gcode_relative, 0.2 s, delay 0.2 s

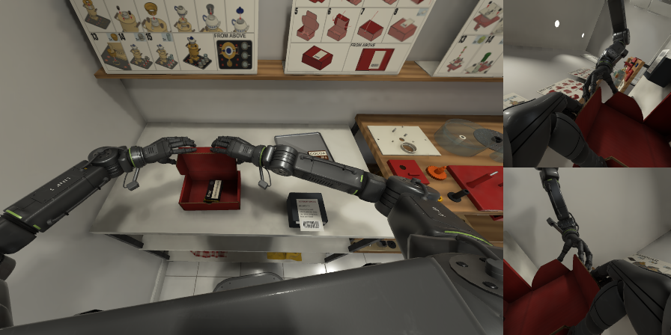R 511 22 988, 51 49 -70, 18 74 65, 81, tips 12 -12 103, 17 89 104, 3 89 105, -11 90 102, -24 88 86. L 530 158 988, 38 -60 -70, 1 76 -65, 81, tips 12 13 102, 17 -87 105, 4 -90 105, -10 -90 102, -23 -86 87. Base. Head -8 54. Camera 126 -9 1443, 58 -8 -81, -14 -99 0

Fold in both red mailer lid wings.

T1 G91 G1 X-15.2 Y1.4 Z-9.8 A-0.8 B-5.6 C1.1 S80.6
T2 G91 G1 X-15.1 Y1.9 Z-10.1 A-0.6 B-5.7 C-1.3 S80.1
T2 M100 (index) 0.5 -1.1 -0.2
